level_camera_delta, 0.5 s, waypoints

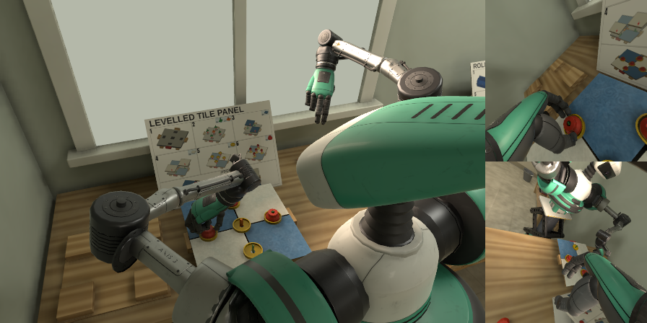R 244 522 934, 0 100 1, -31 1 -95, 42, tips 15 18 124, 23 75 125, 6 75 125, -10 40 66, -22 39 59. L -100 713 650, 0 100 3, 100 0 6, 36, tips 15 -21 124, 24 -72 126, 6 -72 125, -10 -41 66, -21 -39 60. Base. Camera 798, 0 60 80, 100 0 0

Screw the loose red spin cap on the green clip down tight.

R500500500500500500499t500500500i500499500m500500500r500500500l500500500 L500500499498441500500t500500500m500500500l500500500 B500500500
